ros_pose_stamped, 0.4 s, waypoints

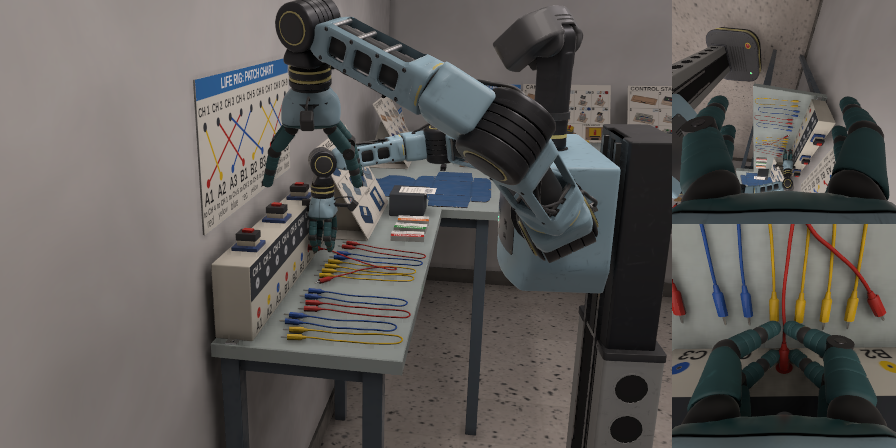R 517 -420 53, 0 0 -100, 10 100 0, 2, tips 19 -11 129, 19 7 129, -19 13 130, -19 -13 130. L 439 273 403, 1 -21 -98, 100 7 0, 112, tips 19 66 131, 19 -66 131, -19 -66 131, -19 66 131. Base. Camera 290 1290 638, 11 -95 -29, -99 -11 -1
right_pose: {position: {x: 0.5174, y: -0.4201, z: 0.0526}, orientation: {x: -0.049, y: -0.999, z: -0.001, w: 0.002}}
right_gripper: {position: 0.0018}
right_thumb: {thumb_x: 0.0186, thumb_y: -0.0107, thumb_z: 0.1294}
right_index: {index_x: 0.0186, index_y: 0.0073, index_z: 0.1288}
right_middle: {middle_x: -0.0186, middle_y: 0.0129, middle_z: 0.1303}
right_ring: {ring_x: -0.0186, ring_y: -0.0127, ring_z: 0.1300}
left_pose: {position: {x: 0.4390, y: 0.2735, z: 0.4035}, orientation: {x: 0.679, y: 0.726, z: -0.070, w: 0.076}}
left_gripper: {position: 0.1117}
left_thumb: {thumb_x: 0.0186, thumb_y: 0.0661, thumb_z: 0.1310}
left_index: {index_x: 0.0186, index_y: -0.0661, index_z: 0.1311}
left_middle: {middle_x: -0.0186, middle_y: -0.0661, middle_z: 0.1310}
left_ring: {ring_x: -0.0186, ring_y: 0.0662, ring_z: 0.1310}
base: {forward: 0.0000, left: 0.0000, turn_left: 0.000}

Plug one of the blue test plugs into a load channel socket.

right_pose: {position: {x: 0.5174, y: -0.4205, z: 0.0528}, orientation: {x: -0.048, y: -0.999, z: -0.001, w: 0.002}}
right_gripper: {position: 0.0227}
right_thumb: {thumb_x: 0.0186, thumb_y: -0.0189, thumb_z: 0.1307}
right_index: {index_x: 0.0186, index_y: 0.0200, index_z: 0.1313}
right_middle: {middle_x: -0.0186, middle_y: 0.0195, middle_z: 0.1318}
right_ring: {ring_x: -0.0186, ring_y: -0.0192, ring_z: 0.1315}
left_pose: {position: {x: 0.4386, y: 0.2730, z: 0.4038}, orientation: {x: 0.680, y: 0.726, z: -0.070, w: 0.076}}
base: {forward: 0.0001, left: 0.0000, turn_left: 0.000}
